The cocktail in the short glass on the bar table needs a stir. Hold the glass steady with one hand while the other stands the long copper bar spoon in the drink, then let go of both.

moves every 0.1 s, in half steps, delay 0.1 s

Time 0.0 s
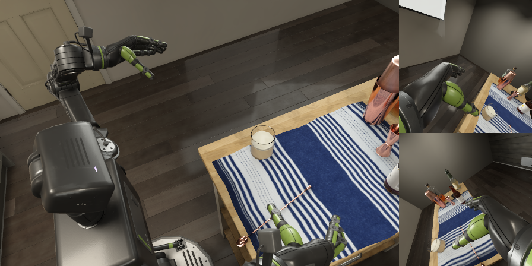C551 R534632300515547587597513477096t515488623i521606624m504606625r487607622l472604602e499653203 L456617410584552485476511403096t515512623i521394624m504394625r487393622l472396602e365645430

hold
Rm500498500
Ri498500500m500481499r500489501l500498501
Ri496500500m500456485r500458494l502476507
Ri495500500m502445462r502437467l506446496
Rm502460457r503450448l507440468
Ri498500500m502483470l505463455
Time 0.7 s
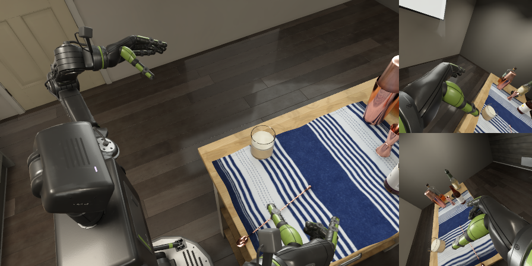C551 R534632300515547587596513477073t515488623i516604624m505547590r489542590l477549597e499653204 L456617410584552485476511403096t515512623i521394624m504394625r487393622l472396602e365645430

Rl501489465
Rm500499494l500500486
Rt500501500i500499500m500500495r500501495l500501494
R502504506497502502500t500512501i500489501 L513506501500504500500
R502512513489506505500t500515501i500487501 L528516503497510499500
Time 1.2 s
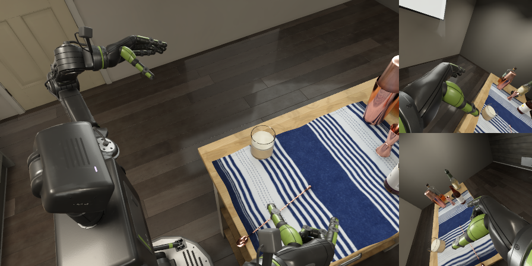C551 R534632300515548587596513476066t515491624i515601625m506543575r490540567l478539560e500653204 L456617410584551485475511404096t515512623i521394624m504394625r487393622l472396602e366645431

R504520524482512510500t500513499i500485495 L548528506496518501500
R506526530476514514500t500511493i500486487 L563534511496522501500
R506530534472516516500t500513484i500487483 L574542510494526499500
R505530535471518515500t501510485i501490489 L579544509494528499500
R505532535470518516500t501510489i501490495e535454573 L580548508494530499500
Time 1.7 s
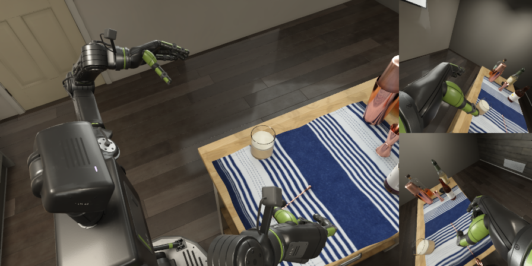C551 R535640307519567572590517461030t516515611i516577609m506543574r490540566l479539560e511645219 L473627411579550464455507411096t515512623i521394624m504394625r487393622l472396602e377656438

R503536537470518516500t501511496i501491499e522444565 L579550507494528499500
R503540537470518516500t501507499i501495500e513440561 L579552502494528499500e512514504
R504544534470518516500t501508500i501495500e507442563 L574554498496526498500e486472493
R504550534471518517500t499499499i500498499r500500499l500500499e503446565 L570558496496524498500e474434486
R504554534472518516500t500499500i500497500r500500499l501500500e501450569 L568564493496522498500
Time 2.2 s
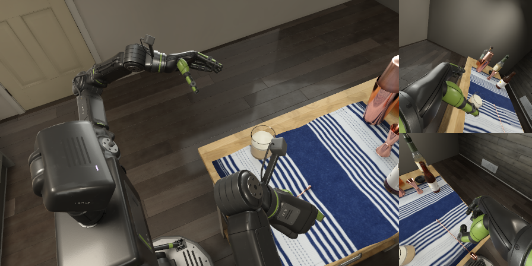C551 R536653316517587547579516441014t517526607i517567608m506543574r490540566l478539560e514630237 L493642411567548443434503425096t515512623i521394624m504394625r487393622l472396602e378653438

R505560533471518515500t500501500r499500500e501456572 L564564491496520498500
R505568533471518515500r500500501e499462580 L561570487497520499500
R506574534471518517500t500501499i500498499e496466587 L557572488497518499500
R506580534471518517500t500504498i501495498m500500498r500500498l500500499e492468595 L553574486497516499500
R504586534471516515500t500501500i500499500m500501500r500500499l499500500e488476600 L550574485497514499500
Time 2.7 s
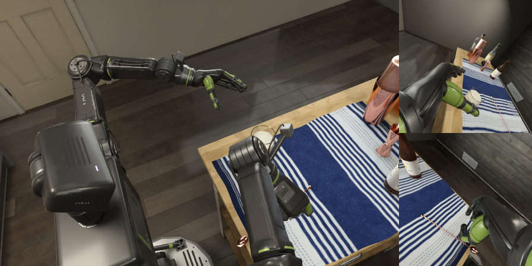C551 R538672325508598518566509425012t517527606i518564607m506543573r490540566l479539560e513620260 L508661408556545430421501438096t515512623i521394624m504394625r487393622l472396602e387639438

R504588531475516512500t500503500i500498500m500501500l500500499e494498598 L546570486497514499500e563512515
R504590524479514512500t500500501i499503501m500500501r500500501l500500501e507528585 L543566485497514499500e559530516
R504592517485510510500i500502500m500500501e517546564 L540560485497512499500e555540513
R501586509492506506500 L536554485499510498500e547540512
R498566501 L527540486499508498500e537538509
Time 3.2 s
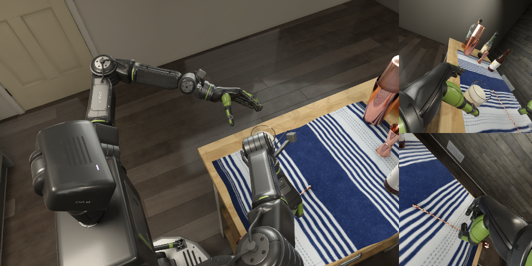C551 R538697331499600500557500418011t517528606i518565608m506544574r490540566l478539560e515626280 L520679406547543423415500448096t515512623i521394624m504394625r487393622l472396602e403647442

R498542497 L517526489e525526505
R498516497 L505510494499502498500e511514502
Le503504501
R499498498
hold
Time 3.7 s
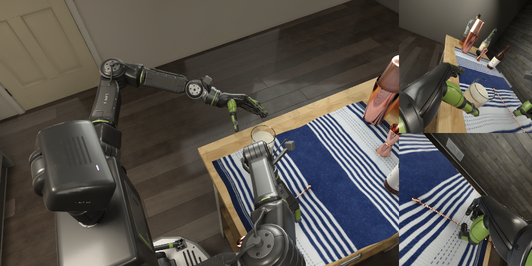C551 R538703330500600500557500418011t517528606i518566608m506544574r490540566l478539560e516629281 L522683405545542421413500450096t515512623i521394624m504394625r487393622l472396602e406650442

hold
hold
hold
R498496497 L498496494
R497496495 L498494494
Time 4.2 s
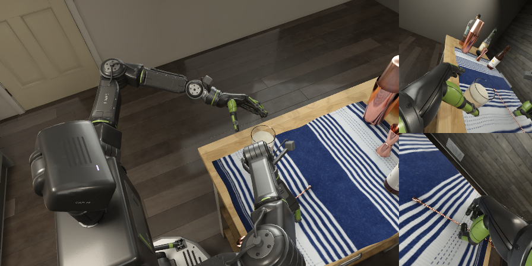C551 R538703330500600500557500418011t517528606i518566608m506544574r490540566l478539560e516629280 L522683405545542421413500450096t515512623i521394624m504394625r487393622l472396602e406650442

hold
hold
R501498497
hold
R499500498
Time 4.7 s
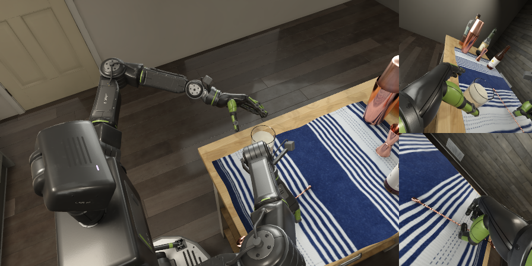C551 R538703330500600500557500418011t517528606i518566608m506544574r490540566l478539560e516629280 L522683404545542421413500450096t515512623i521394624m504394625r487393622l472396602e406650442

R496504501500498500500
R494506502
R494506502
R496506501500498500500
R496508501
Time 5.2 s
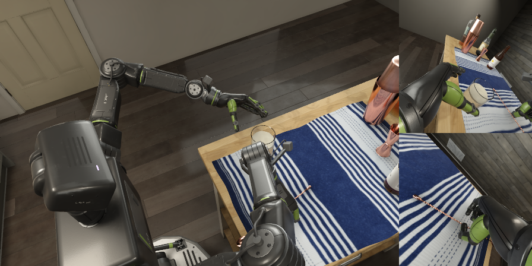C551 R537704331500600500558500418011t517528606i518566608m506544574r490540566l478539560e516630281 L522683404545542421413500450096t515512623i521394624m504394625r487393622l472396602e406650442

R494508502499498498500
R494506502
R496506501
R499508498
R501510497
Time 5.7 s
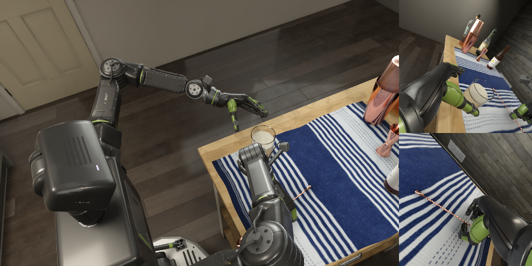C551 R537707332500600499559499419011t517528606i518566608m506544574r490540566l478539560e516631283 L522683404545542421413500450096t515512623i521394624m504394625r487393622l472396602e406650442

R501508497
R499508498
R498508497
R498508497
R501508497
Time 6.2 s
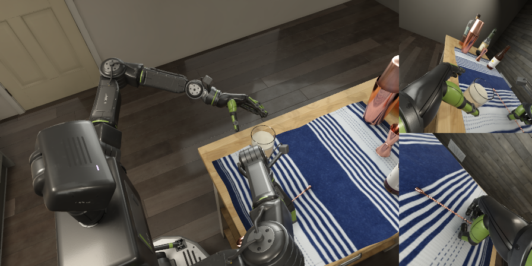C551 R537710332500600499559499419011t517528606i518565607m506544574r490540566l478539560e517632283 L522683404545542421413500450096t515512623i521394624m504394625r487393622l472396602e406650442

R501510497
R499498498
hold
Rt501500501
R498498497
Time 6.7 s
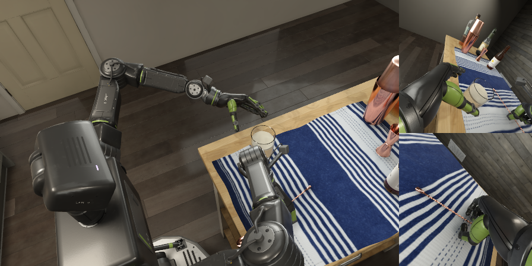C551 R537710332500600499559499419011t517528606i518565607m506544574r490540566l478539560e517632283 L522683404545542421413500450096t515512623i521394624m504394625r487393622l472396602e406650442

hold
hold
R504496499t500505500i500496501 L500504490
R506496501 L505512482
R504496499i501495500 L508520476
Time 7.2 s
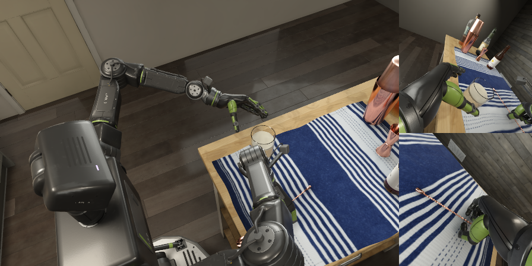C551 R537709332500600499558499419006t518532607i518563608m506544574r490540566l478539560e517632283 L523684403545542421413500450096t515512623i521394624m504394625r487393622l472396602e407650442

Ri501496500 L508524473
L510522472
Rt500498499i500499499 L513518469
Rt500501498i500496498m500500499r500500499l501500499 L515514465
Rt500501500i499500500m500499500r500501500 L515508465
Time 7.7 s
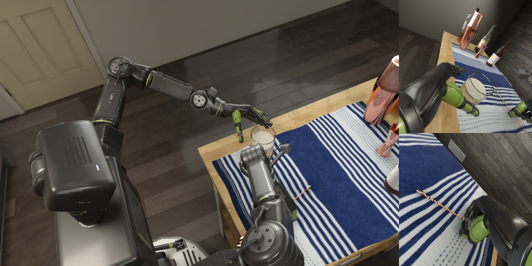C551 R538709332500600499559499419003t518533606i519559607m506544574r490540566l479539560e517632283 L526690396545542421413500450096t515512623i521394624m504394625r487393622l472396602e415648442

Rt500501500i500498500m500500499 L515504468
Rt500501501i500502501m500500501r500500501 L513502469
Ri500501500 L510500476
L508498483e519482492
L503498491
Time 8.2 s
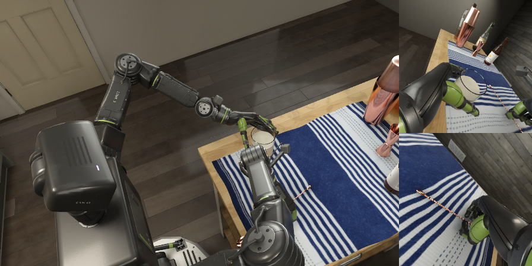C551 R538709332500600499559499419001t518535606i518559608m506543574r490540567l479539559e517632283 L530691390546542422413500450096t515512623i521394624m504394625r487393622l472396602e422644439

hold
L498498497
hold
Rt500504500i501495500
R499500498
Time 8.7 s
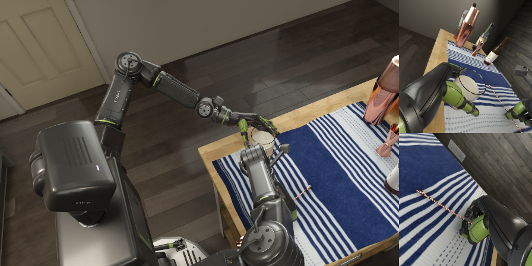C551 R538709332500600499559499419000t518536606i519558608m506543574r490540567l479539559e517632283 L530691389546542422414500450096t515512623i521394624m504394625r487393622l472396602e422643439

R497502499i500495500
R497502499t500502500i500495500
Rt500499499i500498499r500500499
Rt500502498i501496498m500500498r500500498l500500499
Rt500506496i501493496m500500497r500500497l500500497
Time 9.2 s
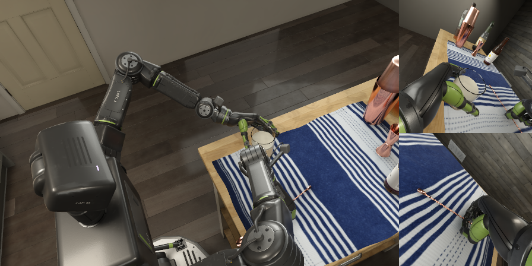C551 R537710332500600499559499419000t518538606i519553608m506543574r490540566l479539559e517633284 L530691389546542422413500450096t515512623i521394624m504394625r487393622l472396602e422643439

Rt501506497m500500497r500500497
Rm500500497r500500497l501500497
Rm500500497r500500497
Rm500500497r500500497l501501498
Rm500500497r500500497l500500498
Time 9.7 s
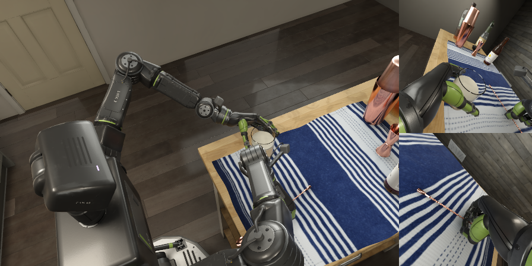C551 R537710332500600499559499419000t518538605i519552608m506544569r490540561l479539555e517633284 L530691389546542422413500450096t515512623i521394624m504394625r487393622l472396602e422643439

hold
R498492497m500500497r500501497l500500498
R498484497
R501474497t500505498i501495497m500500497l500501499
R501466497t500503499i501496498m500501499r499502499l500501500
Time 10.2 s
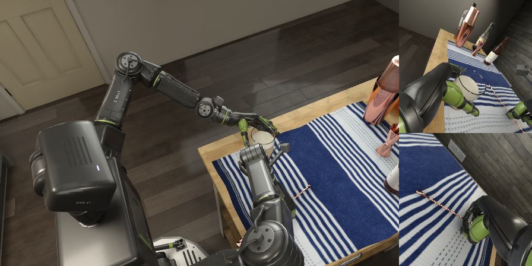C551 R537707332500600499559499419000t518539605i519552608m507544565r491541557l479540552e516631283 L530691389546542422414500450096t515512623i521394624m504394625r487393622l472396602e422643439

R501456497
R498452497t500504498i501495497l500501500
R498458497
R499468498t501506497m500500499
R499482498
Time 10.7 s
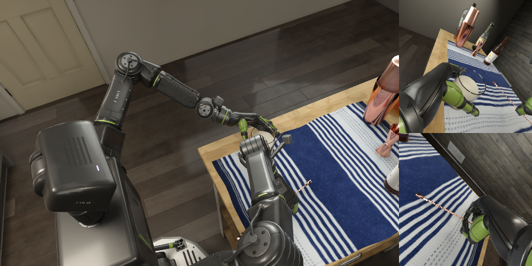C551 R537697332500600500559499419000t518539606i519552608m507544564r490542557l478541552e514626281 L530691389546542422413500450096t515512623i521394624m504394625r487393622l472396602e422643439

hold
hold
Ri501494496m500501499r500501499l500501499
R500496500502498499500 Lt500495501i500505501m500506500r500506500l500504502
R500484514507496496500 Lt500489501i500512501m500512500r500512500l500509505
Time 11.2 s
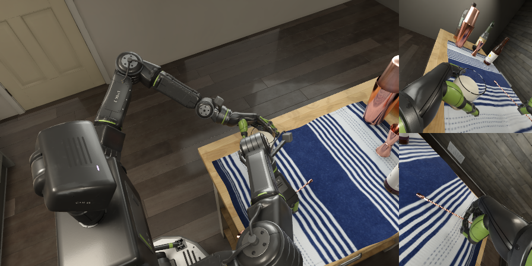C551 R537696333501600500559500419000t518539606i519552608m507545563r490543556l478542551e514626281 L530691389546542422414500450096t515511623i521396625m504395625r488395622l472397603e422643439

R500468532512494492500 Lt500488501i500514501m500512500r500512500
R499454549518492488500 Lt500487500i500511500m500512500r500512500l501506503
R500444560523490484500 Lt500497500i500499500m500499500r500505500l501504502
R502436567526488482500 Lt500494501i500501501m500499500
R501434569526488482500 Lt500486501i500506501m500501500r500502500
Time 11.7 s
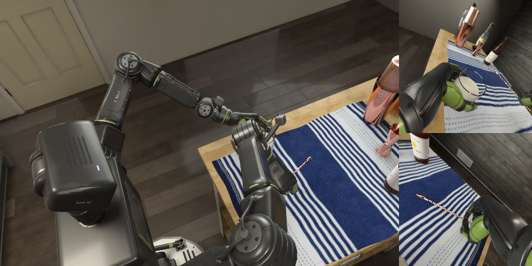C551 R538684347511598517566506425000t518539606i519552608m507545563r490543556l478542551e511621284 L530691389546542422413500450077t515498625i521407626m504406625r488409622l473407608e422643439

R501434572526488482500 Lt500482501i500509501m500504500
R502436574527486479500 Lr500503500
R502438574527486479500 Lt501482499i500511500m500506500r500504500l500503501
R502440571528488481500e480484521 Lt500482499
R502442571528488481500
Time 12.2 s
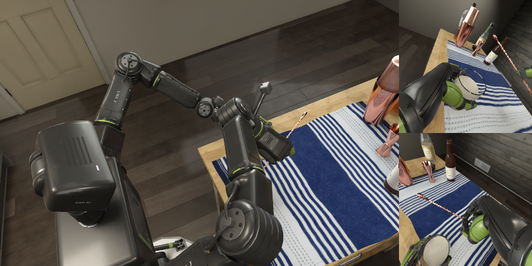C551 R540667369524587542575511435000t518539606i519552608m507545563r490543556l478542551e505617289 L530692389545542422413500450072t516496625i521409626m504407625r487409621l473409609e423643439

R501442572528486481500
R501444572528486481500e501516523
R503444573530486480500e514538527
R505450572528488481500e517550532
R503452573528488481500e512548535
